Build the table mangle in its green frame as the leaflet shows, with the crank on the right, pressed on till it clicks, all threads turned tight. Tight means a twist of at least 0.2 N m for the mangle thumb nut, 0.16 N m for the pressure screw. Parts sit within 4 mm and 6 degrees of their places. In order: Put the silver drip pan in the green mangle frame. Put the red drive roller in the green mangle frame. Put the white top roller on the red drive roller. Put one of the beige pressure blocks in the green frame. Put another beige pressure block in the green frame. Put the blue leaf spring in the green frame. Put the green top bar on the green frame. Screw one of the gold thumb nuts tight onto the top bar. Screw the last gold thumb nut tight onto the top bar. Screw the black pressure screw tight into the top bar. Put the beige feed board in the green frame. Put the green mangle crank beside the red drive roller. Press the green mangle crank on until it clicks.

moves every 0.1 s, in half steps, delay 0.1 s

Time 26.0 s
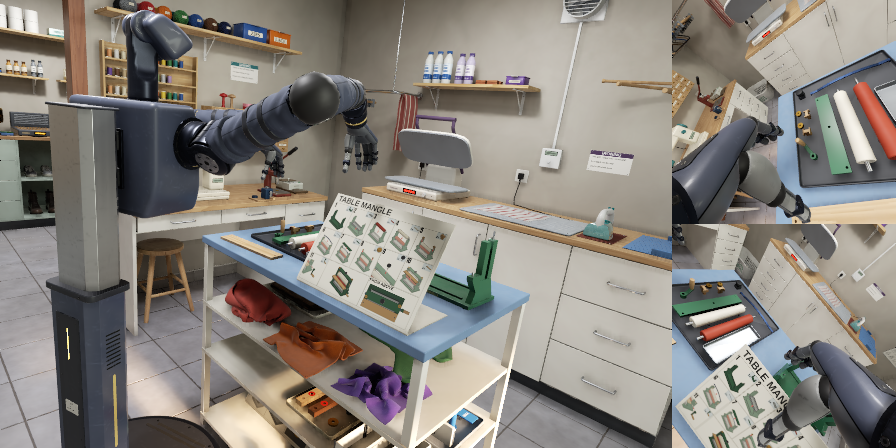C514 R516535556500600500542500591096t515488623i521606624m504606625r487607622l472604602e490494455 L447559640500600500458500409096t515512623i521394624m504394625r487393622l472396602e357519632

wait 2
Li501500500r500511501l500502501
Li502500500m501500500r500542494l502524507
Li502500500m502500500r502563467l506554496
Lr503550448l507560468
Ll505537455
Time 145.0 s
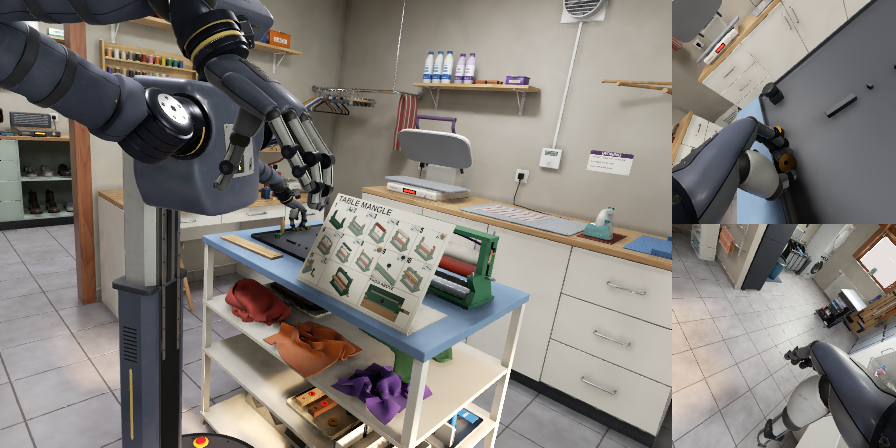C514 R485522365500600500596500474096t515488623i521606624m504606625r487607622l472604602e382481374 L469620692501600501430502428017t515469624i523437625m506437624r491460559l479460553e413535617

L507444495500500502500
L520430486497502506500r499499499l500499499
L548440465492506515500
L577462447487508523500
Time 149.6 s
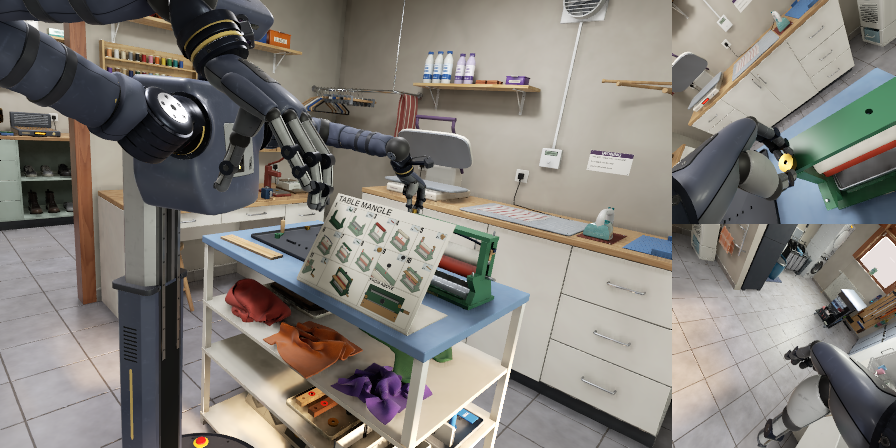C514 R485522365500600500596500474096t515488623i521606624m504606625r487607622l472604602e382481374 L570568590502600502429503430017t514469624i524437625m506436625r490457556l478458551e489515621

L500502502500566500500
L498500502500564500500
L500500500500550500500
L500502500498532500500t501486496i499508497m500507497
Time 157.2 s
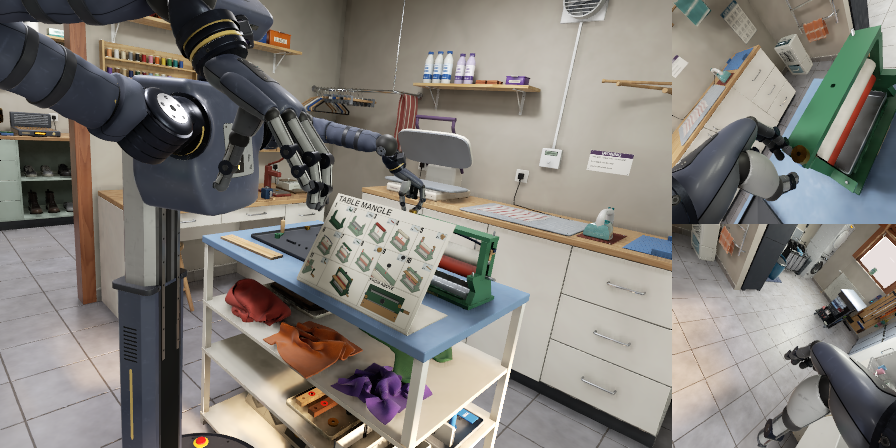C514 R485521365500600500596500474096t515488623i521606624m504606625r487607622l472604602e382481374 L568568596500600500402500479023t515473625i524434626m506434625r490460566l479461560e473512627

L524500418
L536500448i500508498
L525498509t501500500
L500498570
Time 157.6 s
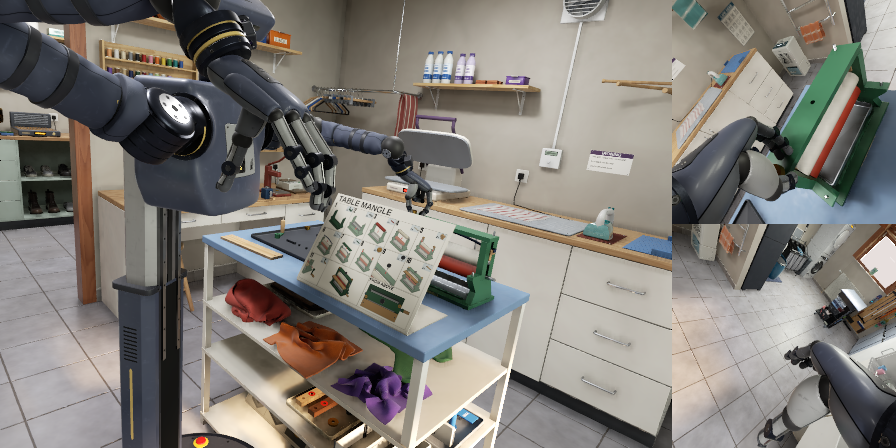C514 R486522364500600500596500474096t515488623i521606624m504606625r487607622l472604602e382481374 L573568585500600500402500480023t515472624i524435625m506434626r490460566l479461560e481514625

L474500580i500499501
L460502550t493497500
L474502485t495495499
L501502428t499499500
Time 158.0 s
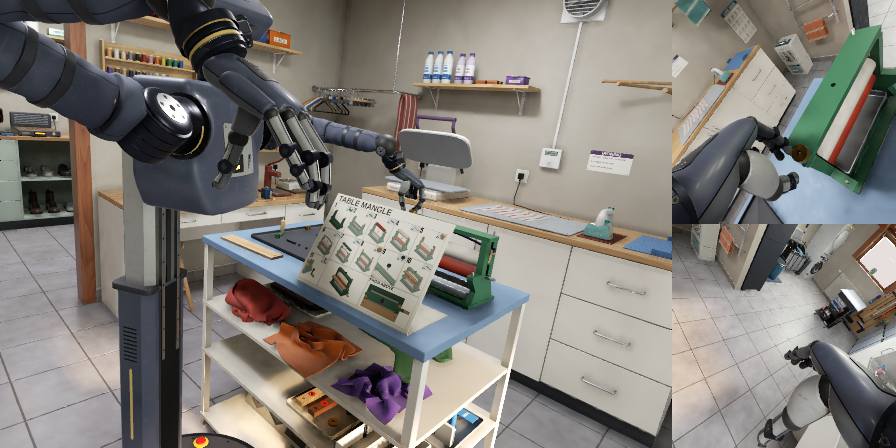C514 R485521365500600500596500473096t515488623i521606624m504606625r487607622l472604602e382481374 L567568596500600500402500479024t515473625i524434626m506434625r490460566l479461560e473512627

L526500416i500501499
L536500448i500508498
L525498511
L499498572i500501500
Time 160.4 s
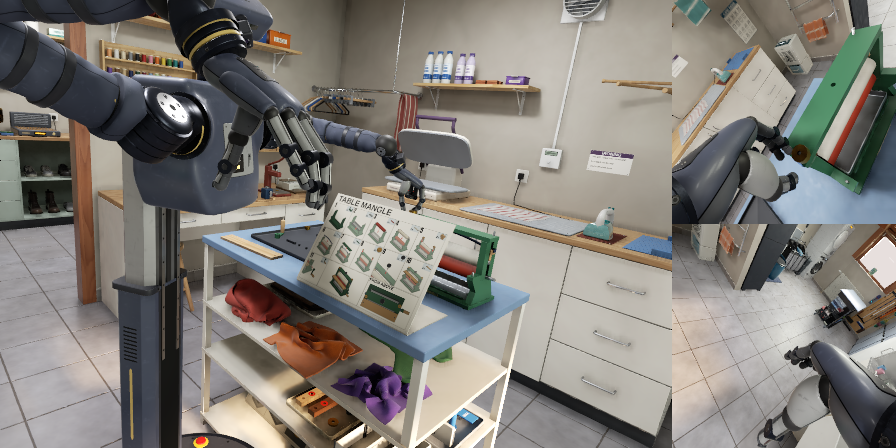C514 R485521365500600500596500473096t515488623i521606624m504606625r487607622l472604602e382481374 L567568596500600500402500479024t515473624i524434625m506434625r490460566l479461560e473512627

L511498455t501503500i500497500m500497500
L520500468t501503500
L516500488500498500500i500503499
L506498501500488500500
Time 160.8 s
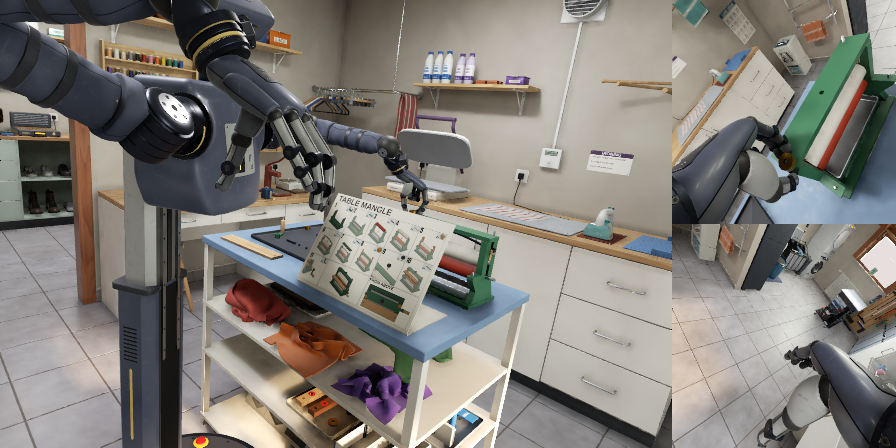C514 R485522364500600500596500474096t515488623i521606624m504606625r487607622l472604602e382481374 L570569590500600500402500479029t515475624i524430626m506432625r490460566l479461560e476512627

L500500504500474500500
L500500502500458498500
L502500498500448498500
L502500496502446498500
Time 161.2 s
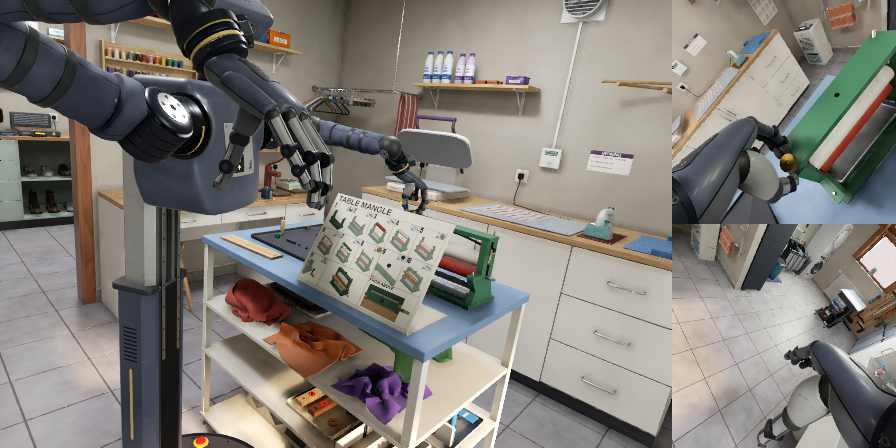C514 R485521365500600500596500473096t515488623i521606624m504606625r487607622l472604602e382481374 L570568590501600500410501456029t515475624i524431625m506431625r490460566l479461560e479513625

L500500498502454500500
L498500500502468500500
L498500502500482500500
hold
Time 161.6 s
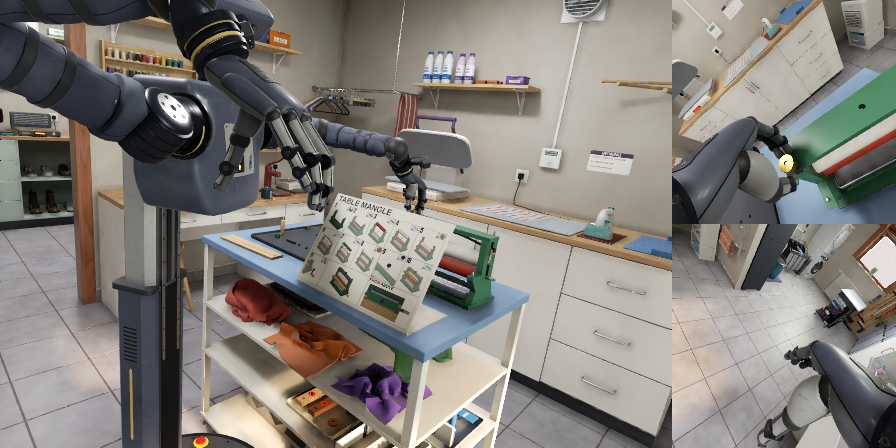C514 R485522365500600500596500473096t515488623i521606624m504606625r487607622l472604602e382481374 L570568590501600501427502432029t515475624i524431625m506431625r490460566l479461560e487515622

hold
hold
hold
Lt500492500i500508500m500505500
Lt500490500i500510500
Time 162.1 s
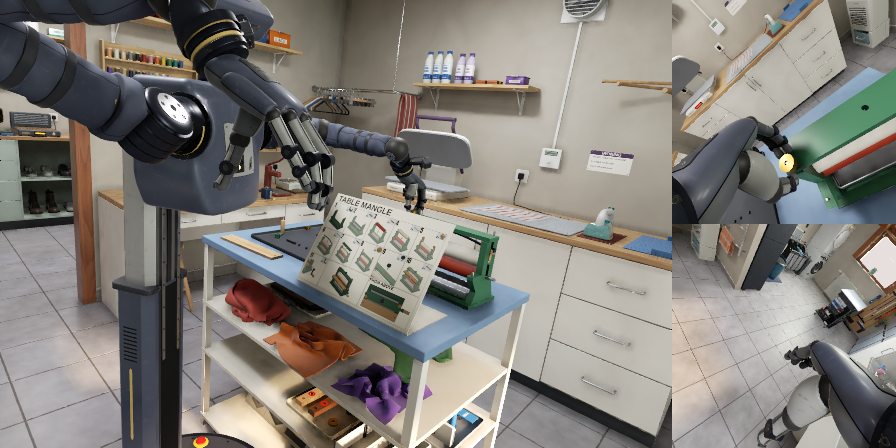C514 R485522365500600500596500473096t515488623i521606624m504606625r487607622l472604602e382481374 L570568590501600501428501431029t515475624i524431625m506431625r490460566l479461560e487515622

Lt500495500i500505500m500505500
Lt500501500i500500499
Lt501483494i498510496m500508496r500500499l500500499
Lt504466485i497519493m499516492r500500497l500500497
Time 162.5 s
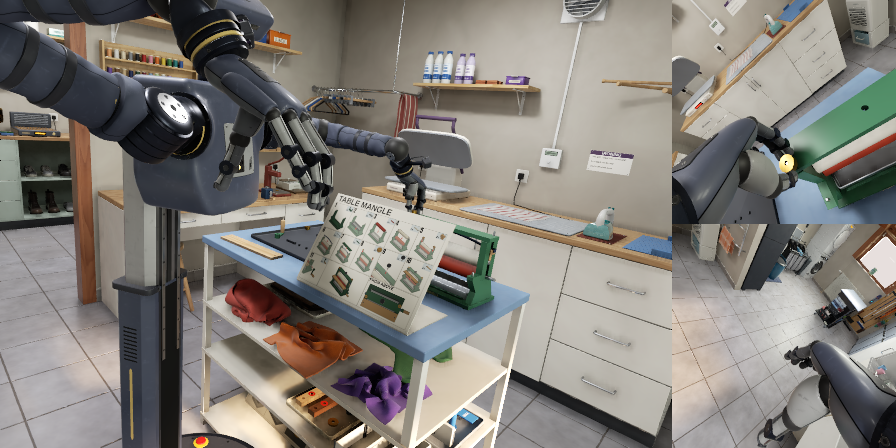C514 R485522365500600500596500473096t515488623i521606624m504606625r487607622l472604602e382481374 L570568590501600501428501431020t515471625i524436626m506435626r490460566l479461560e487515622

L500500500t504463483i497519493m499517492
Lt503468486i497517494m499515493r500500497l501500497
L500498500500506500500m500514494r500500497l501499497
L500498500500516500500
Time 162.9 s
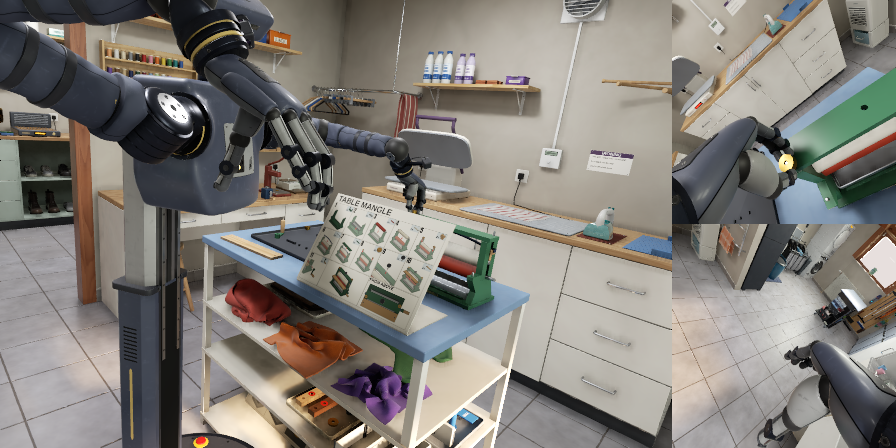C514 R485522365500600500596500474096t515488623i521606624m504606625r487607622l472604602e382481374 L570569590501600501428501431016t515468624i524438625m505437625r491460563l479461557e487515622

L500500502500534500500r500500497l500500498
L500500502500554500500t503464483i497519493m500516492l500500498
L500498500500564500500t503460479i497521491m500518491r499500497l500500498
L500500500500568498500t502457476i497524490m499519490l500499498
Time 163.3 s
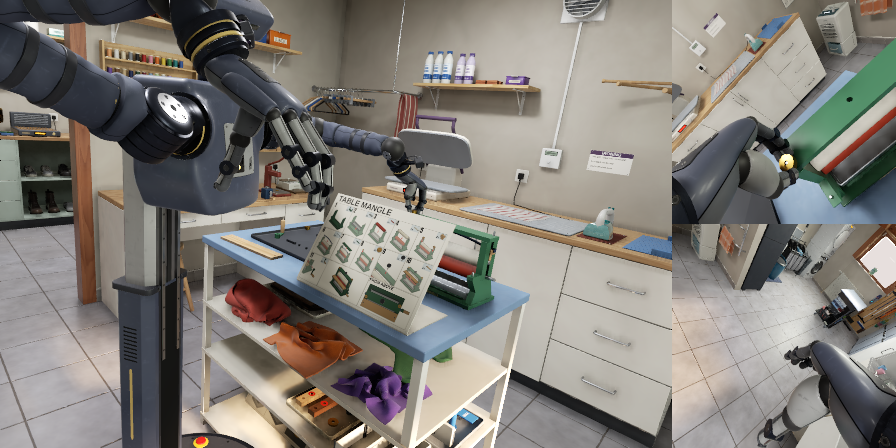C514 R485522365500600500596500474096t515488623i521606624m504606625r487607622l472604602e382481374 L570569590501600501413501451016t519468624i523437625m506438625r491460560l479460554e482514625

L502500500498568498500t500458477r500499498
L502498498500568500500t498459478i494523490m499517491l500499499
L504498502500560500500t497464481i492514494r500499499
L504498504500544498500t495468484i494514494m502516492r499499499l500499499
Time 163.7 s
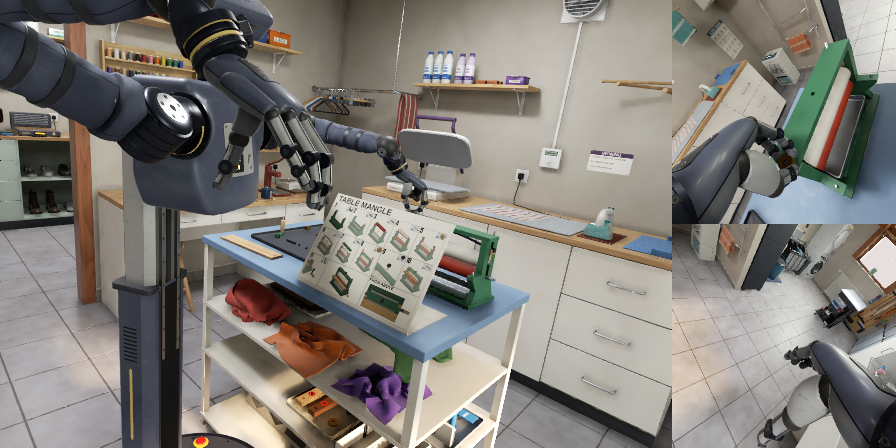C514 R485522365500600500596500474096t515488623i521606624m504606625r487607622l472604602e382481374 L570569590501600500400501499010t521465623i527442624m503438624r490459557l479459552e474512627

L501498506498524498500t492471485r499499499
L501498512500508500500t490475488i498510496m500517492r500498499
Lt490478489i499505498m500516492
L502500516t489479490i499503499e496506504
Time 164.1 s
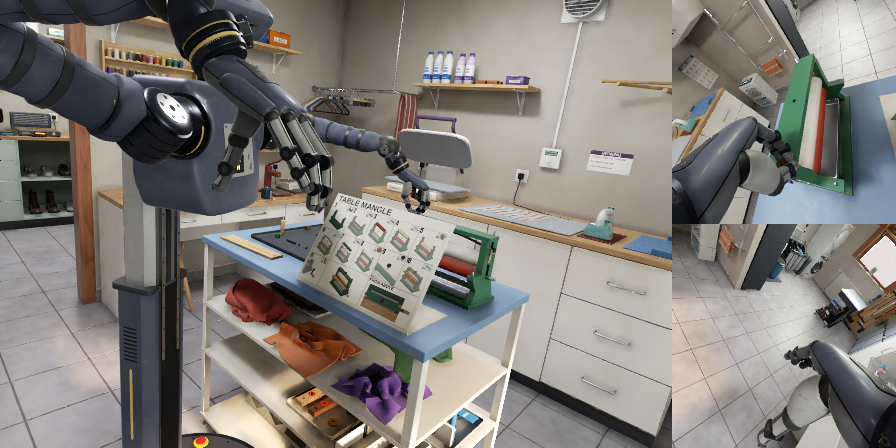C514 R485522364500600500596500473096t515488623i521606624m504606625r487607622l472604602e382481374 L570568588502600499402502521003t522460622i523447623m506438624r490458556l478458551e473511627

R502498504e500496502 Lt488480491i499503499m499515493
Lt487482491i499502499m499514493
L502500514t487483492i500502499m499514494
Lt486484492i500501499
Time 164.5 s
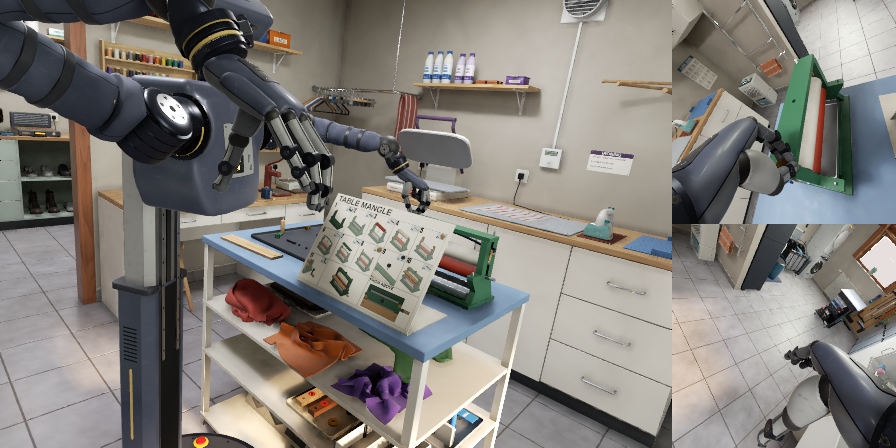C514 R485522364500600500596500473096t515488623i521606624m504606625r487607622l472604602e382481374 L570568588502600499402502522004t522461622i523447623m507437625r490457556l478458551e473512627

Lt486483492
Lt493492497i500501500m500507497
R500498504 Lt501500500i500501500m500501500
Lt500501500i500499500m500499500
Lt499502500i500497500m500497500
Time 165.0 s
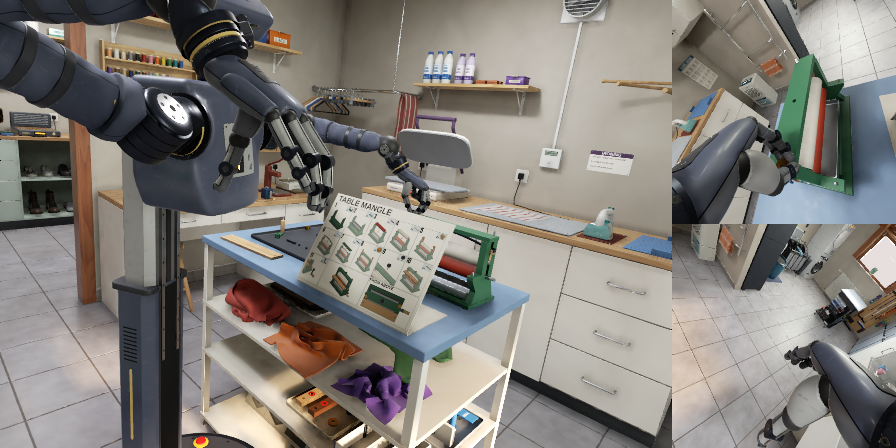C514 R485522364500600500596500474096t515488623i521606624m504606625r487607622l472604602e382481374 L570568588502600499402502521006t523462623i523446623m507437625r490457556l478458551e473512627

Lt498503500i500496500m500496500
Lt497503500
Lt496503500i499499500m500499500
Li499500499m500502499
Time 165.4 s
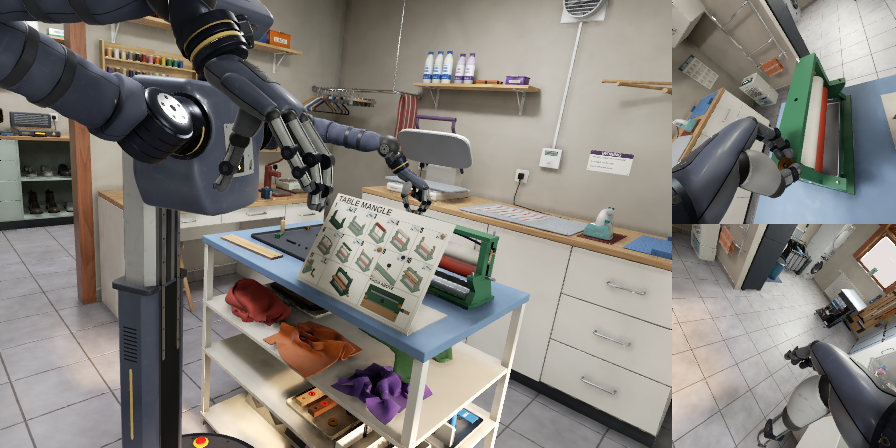C514 R485522364500600500596500474096t515488623i521606624m504606625r487607622l472604602e382481374 L570568589502600499402502521014t525466623i524441624m507433625r490457556l478458551e473512627

L499502506500494502500t496501499
L499502506500486502500t496500499i499501499
L499502506502472500500t495500499
L499500506502452500500t496499500i499502500
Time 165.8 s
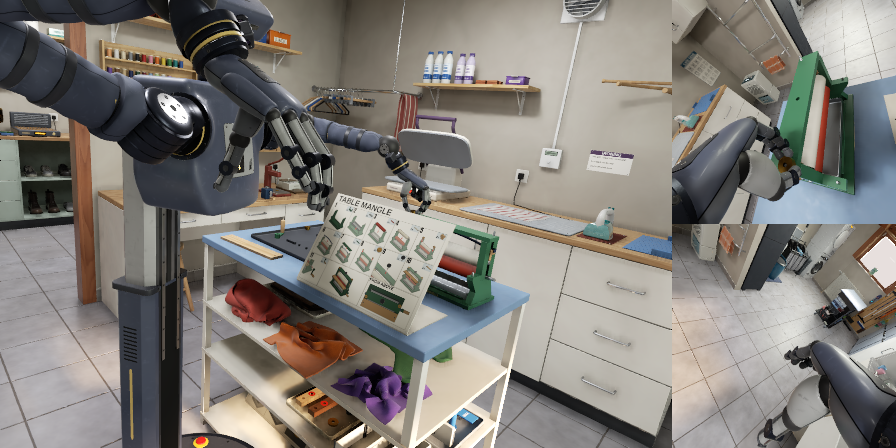C514 R485522364500600500596500474096t515488623i521606624m504606625r487607622l472604602e382481374 L570568589502600499401502517017t523468622i523439623m507434624r490457556l478458551e473512627

L499502506500432502500t493502501i500496501r500503510l501503509
L499502506500416502500t496495500i500499501m499503499r500502508l501502507
L499502506502416500500t499489498i500503500m499506499r500501503l500500502
L500500502502426500500t501489498i500506499m500505499r500500497l500500498
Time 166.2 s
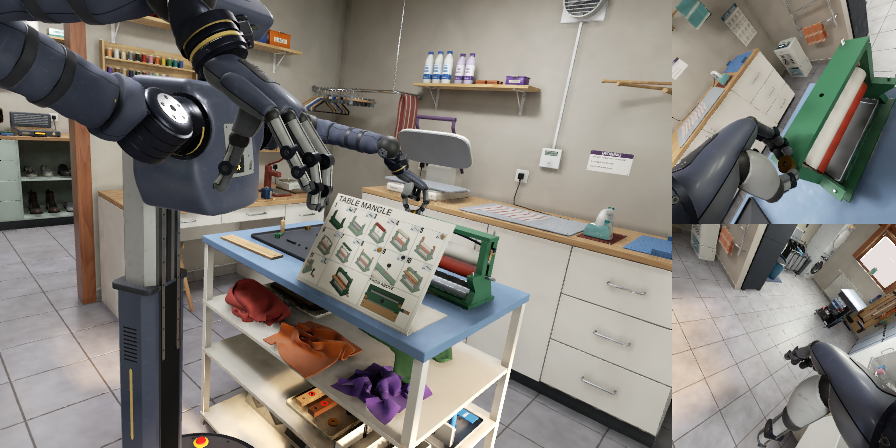C514 R485522364500600500596500473096t515488623i521606624m504606625r487607622l472604602e382481374 L570568590501600500404501471020t518470623i523436624m506434624r490460563l479461557e477513626

L500500502502442500500t502492498i500504499r500500497l501500498
L502500502502462500500t504495499i499503499m500503499r500500497l501499498
L500500502500480500500t506484495i498508497m499509497l500499498
L500500502500492500500t508468486i497516494m499516493r500499498
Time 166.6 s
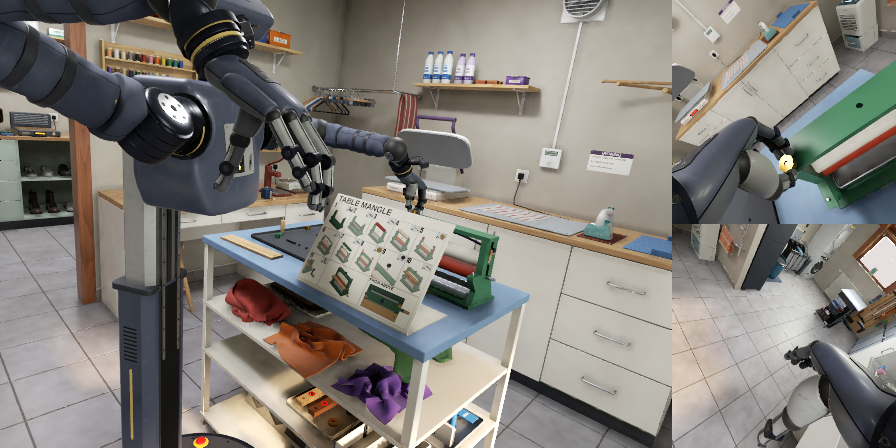C514 R485522364500600500596500474096t515488623i521606624m504606625r487607622l472604602e382481374 L570568590502600501425502433018t516470624i524437625m506435625r490459560l479460554e486515623

Lt509458477i497521491m499520490l500499499
Lr499499498l500499498
L500500502500504500500t508458477i495522491m500519491
L502500502500512500500i494522490r500499498
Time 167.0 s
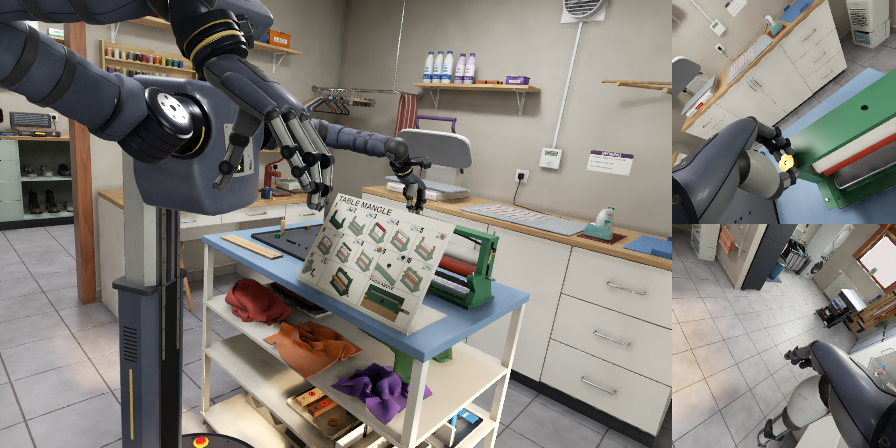C514 R485522365500600500596500474096t515488623i521606624m504606625r487607622l472604602e382481374 L570568590501600501428502431014t519468623i526439624m505438624r490458558l479459552e487516622

L502500500500526500500i495524490
L502500498500540500500
L504500496500542500500t502460477m497517491
L505500495500534500500t500462480i491522490m497515492
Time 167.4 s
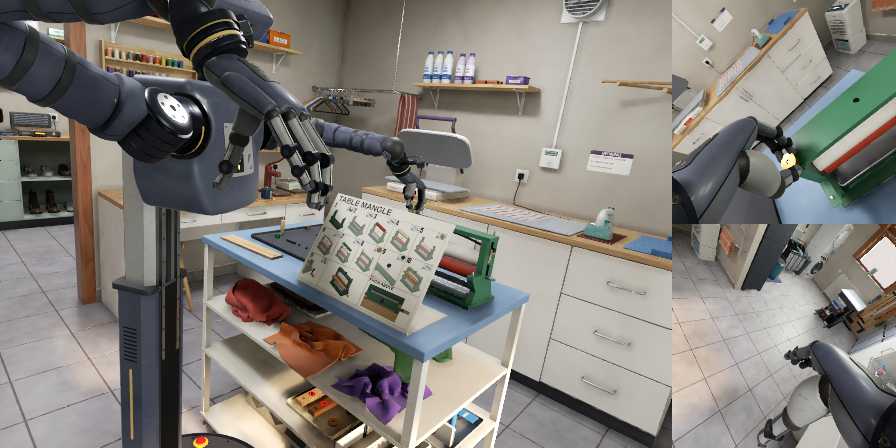C514 R485521365500600500596500474096t515488623i521606624m504606625r487607622l472604602e382481374 L570568591501600501417502444013t525467623i529439625m508440624r490458556l478458551e483514624

L503500494500522500500t499465482m498512494
Lt499467484i494522490m500510495
L502498496t499466483m501510495
Lt498463480i498525489m501511494
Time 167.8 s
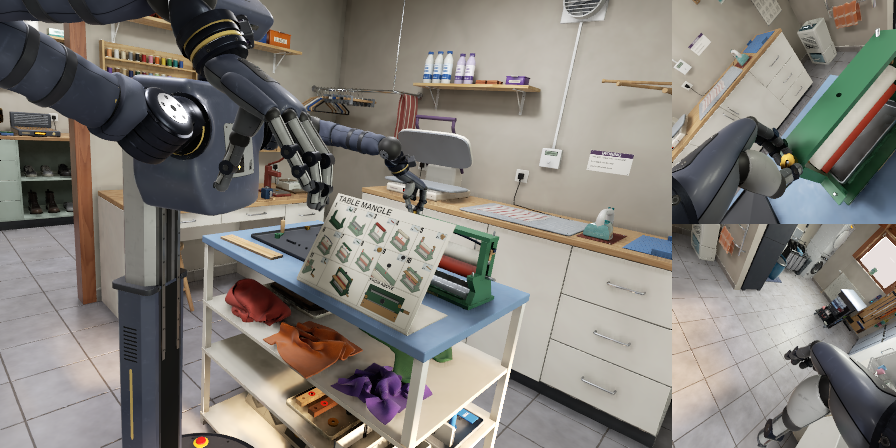C514 R485522365500600500596500474096t515488623i521606624m504606625r487607622l472604602e382481374 L570569591501600501409502459012t526466623i522437625m504442624r490457556l478458551e479513625

Lt498464481
L503498494500506500500t497465482
L503498494500516500500t497466483i495524490m501510495
L503498494498532500500
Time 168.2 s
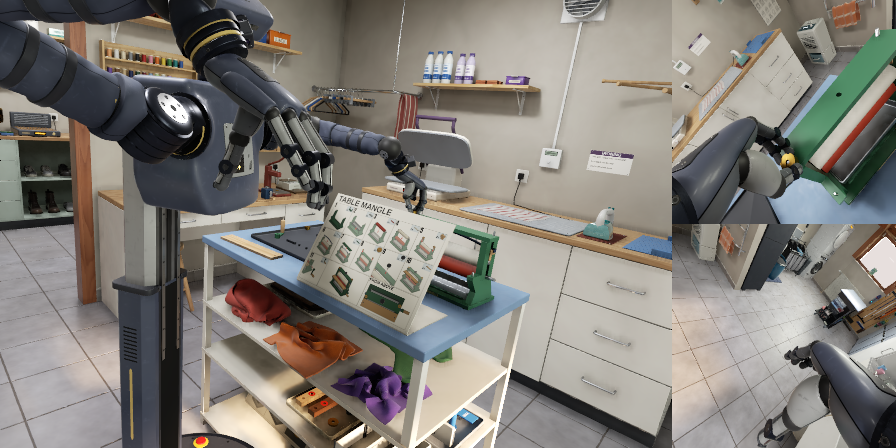C514 R485522365500600500596500474096t515488623i521606624m504606625r487607622l472604602e382481374 L570569591501600501408502460012t527466623i525437625m505442624r490457556l478458551e479513625

L503500494498548500500
L503500492500558500500t495467484m500508496
L501498492500560500500t493469486i493523490m500507497
L501498490498554498500t492471487m500506498
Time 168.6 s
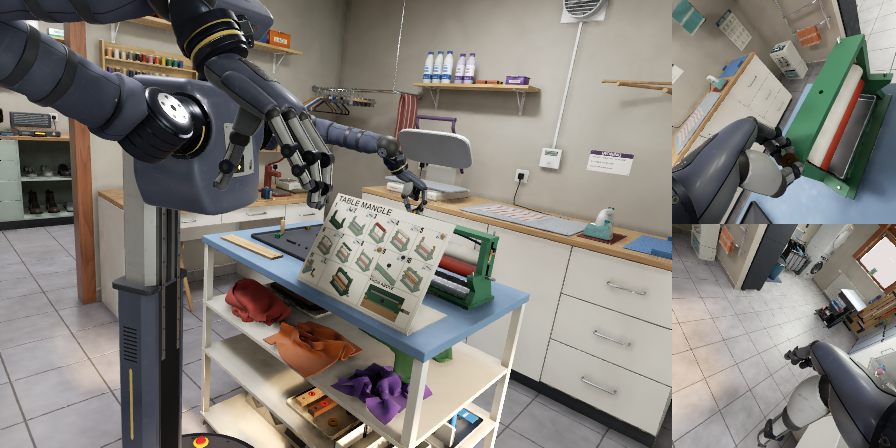C514 R485521365500600500596500474096t515488623i521606624m504606625r487607622l472604602e382481374 L570569591501600501401501490011t529466622i527437625m506443623r490457556l478458551e475512627

L501498492498540498500t491473487i496523490m501505497
L498498496500524500500t496486495i501512496m500504498
Lt501500500i502501500m500501499
Lt500502500i501498500m500499500
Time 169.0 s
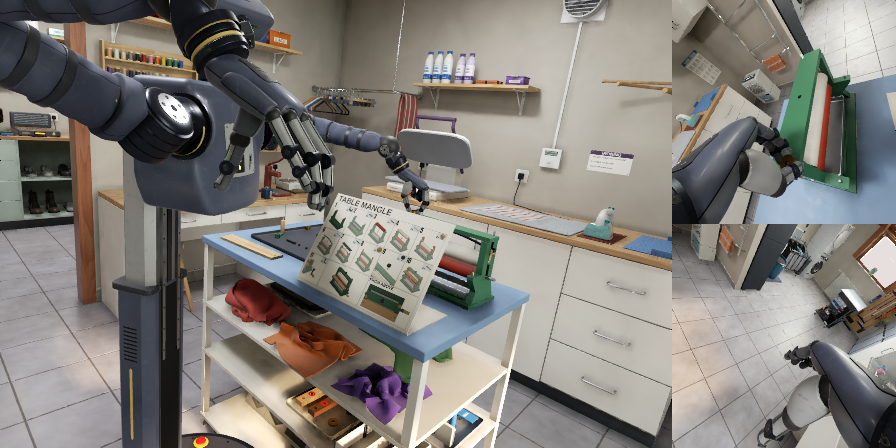C514 R485522365500600500596500473096t515488623i521606624m504606625r487607622l472604602e382481374 L571569590502600500402502519010t529465622i523437625m505441624r490457556l478458551e473511627

Lt500503500i501497500m500498500
Lt499503500i501496500m500497500
Lt496508501i500493500m500493500r500501502l500501501
Lt491508501i500496500m501491500r500503503l500501504
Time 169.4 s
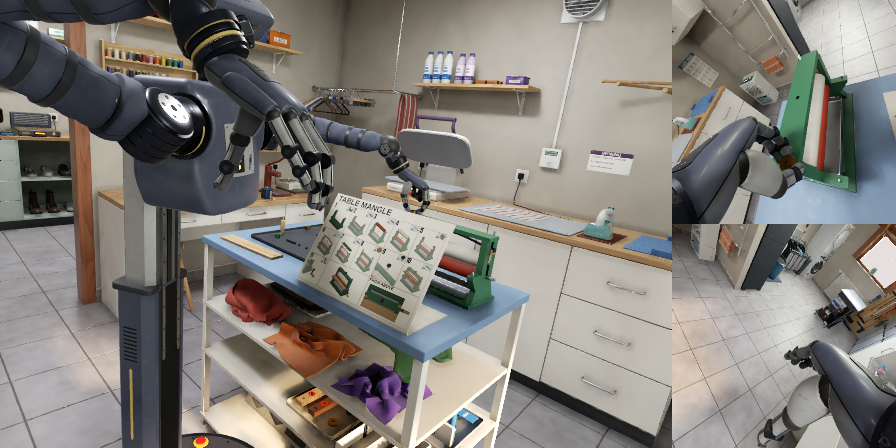C514 R485522365500600500596500473096t515488623i521606624m504606625r487607622l472604602e382481374 L570568590501600500402501520017t530468622i524434625m505438624r490457556l478458551e473511627

Lt490506502m501491501r500502506l500501503
Lt491503501m501497501l501501505
Lt494501501i500501500r500500503l500500503
Lr500500502l500500503
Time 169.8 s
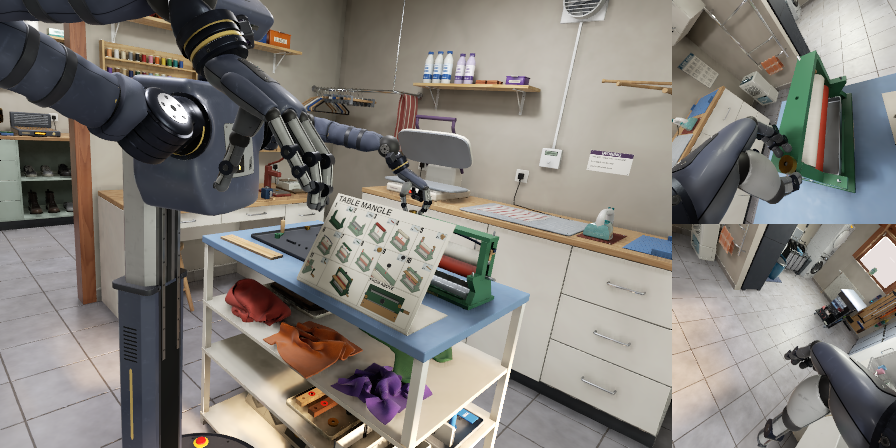C514 R485522365500600500596500473096t515488623i521606624m504606625r487607622l472604602e382481374 L570568590501600500402501521032t519476624i524430625m506429625r490460562l478460555e473511627

Lr500500502
Lt499500500r500500502
Lr500500502l501500501
hold
L500500502500496500500r500500501l500501501
L500500502500490500500l500501501
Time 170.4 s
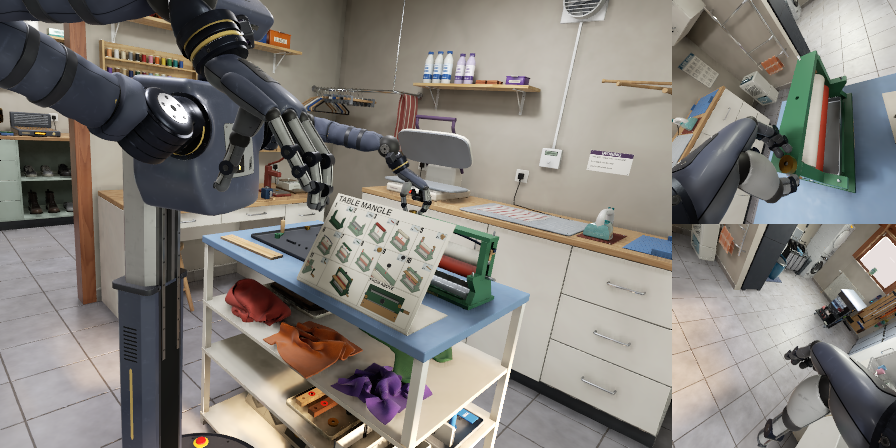C514 R485522365500600500596500474096t515488623i521606624m504606625r487607622l472604602e382481374 L570568590501600500402501521031t515476625i524430625m506430625r490460565l479460559e473511627

L500500504500476500500
L500500504500458500500
L498500502500446500500
L498500502500442500500
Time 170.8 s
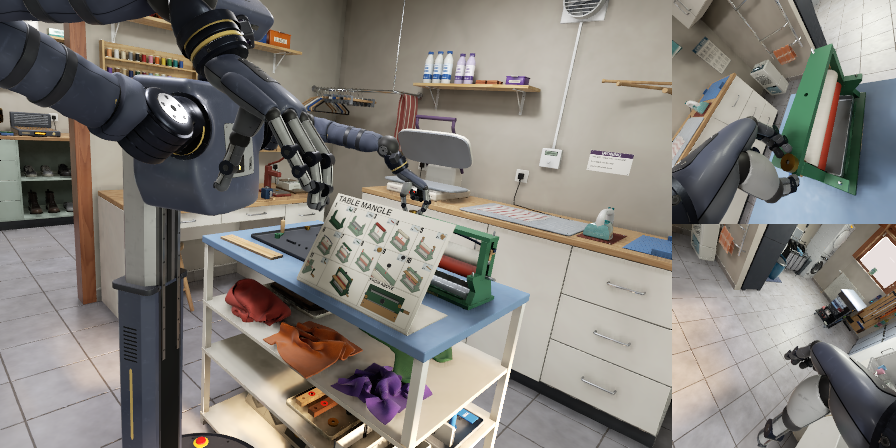C514 R485522365500600500596500474096t515488623i521606624m504606625r487607622l472604602e382481374 L570568591501600500400501502031t515476625i524430625m506430625r490460566l479461560e473511627

L498500500500450500500
L500500500500466500500
L500500498500482500500t500494500i500508500m500508500
Li500511500m500511500
